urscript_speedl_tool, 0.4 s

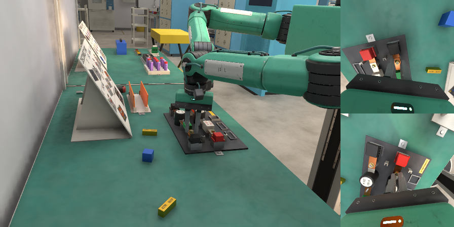R 119 375 1001, 1 100 0, 74 -1 67, 9. L 85 377 809, -1 100 0, -99 0 16, 18. Base. Camera 1229, 2 38 93, 100 -4 0

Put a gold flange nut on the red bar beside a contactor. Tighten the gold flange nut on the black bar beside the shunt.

speedl(in_tool([0.003, -0.011, 0.000, 0.00, 0.01, 2.09]), a=5) # right
rq_move(255) # right
speedl(in_tool([0.001, -0.001, -0.001, 0.01, 0.00, -2.18]), a=5) # left
rq_move(213) # left
set_base([0.000, 0.000, 0.000])
